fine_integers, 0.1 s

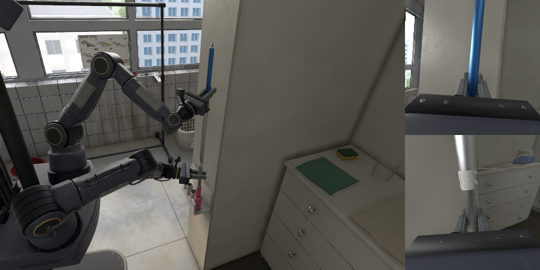R 648 142 838, 98 -16 -14, -17 -99 0, 19. L 647 154 1284, 79 52 34, 55 -84 0, 17. Base. Camera 344 -795 1715, 24 80 -55, 97 -24 7
64830,14170,83821,22827,-1894,19869,1906,64681,15403,128447,-15124,-4504,-21508,1689,0,0,0

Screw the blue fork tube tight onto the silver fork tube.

64968,14626,83934,24054,897,20906,1125,64958,15019,128561,-16514,-2569,-23607,1006,-1,17,-5
